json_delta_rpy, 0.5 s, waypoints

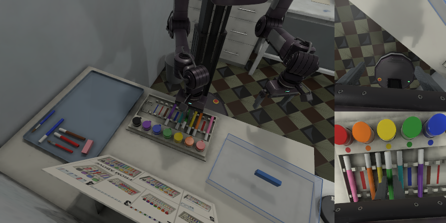R 418 -240 50, 7 -4 -100, -52 -86 0, 11. L 433 95 99, 0 0 -100, 0 -100 0, 110. Base. Camera 813 -396 670, -57 10 -82, 14 99 2

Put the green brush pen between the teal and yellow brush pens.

{"right": {"position": {"x": -2.5, "y": 0.9, "z": -19.8}, "rotation": {"roll": 1.0, "pitch": 1.8, "yaw": -0.1}, "grip": 0.00}, "left": {"position": {"x": 0.4, "y": 0.1, "z": -0.2}}}
